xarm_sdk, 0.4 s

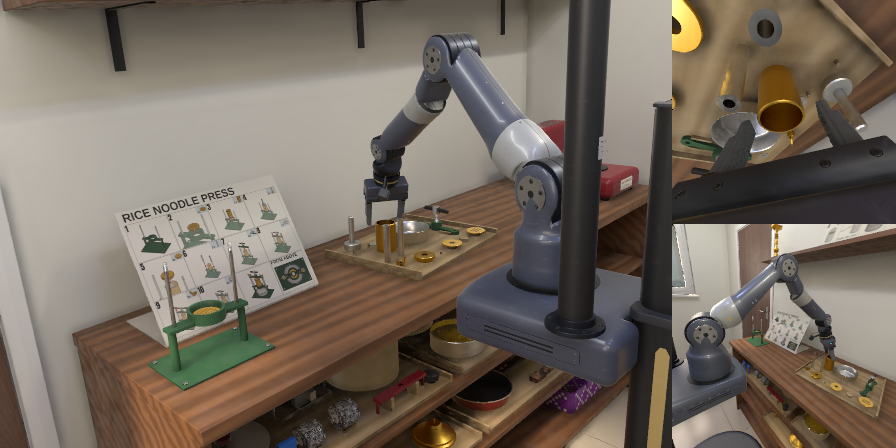R 652 -184 106, 29 -19 -94, 58 82 1, 74. Base. Camera -468 1009 597, 71 -64 -29, -68 -73 -7
arm.set_servo_cartesian([652.1, -183.8, 105.6, 179.6, 20.3, 144.6])
arm.set_gripper_position(574)
base.move(0.0, 0.0, 0.0)

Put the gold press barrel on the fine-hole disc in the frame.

arm.set_servo_cartesian([657.2, -191.0, 69.2, 179.7, 20.2, 142.0])
